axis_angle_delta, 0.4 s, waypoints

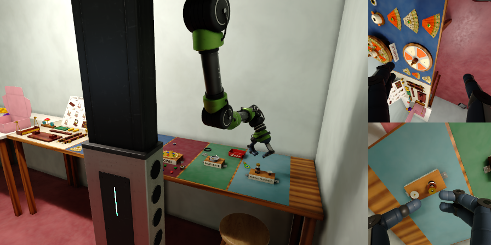R 464 -421 930, 0 0 -100, 43 90 0, 29, tips 0 -23 128, 12 24 130, -12 24 130. L 282 427 1048, 33 34 -88, -94 6 -33, 126, tips 0 75 145, 12 -74 147, -12 -74 147. Base. Camera -689 -454 1441, 89 36 -29, 38 -93 0

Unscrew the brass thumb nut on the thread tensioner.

right position: 0.6 0.3 -2.9; rotation: 0.00 0.01 -1.00 27.3; gripper: 3.1; thumb: 0.0 -0.2 0.1; index: 0.0 0.0 0.1; middle: 0.0 0.0 0.1
left position: 0.0 0.0 0.0
base: 0.0 0.0 0.0
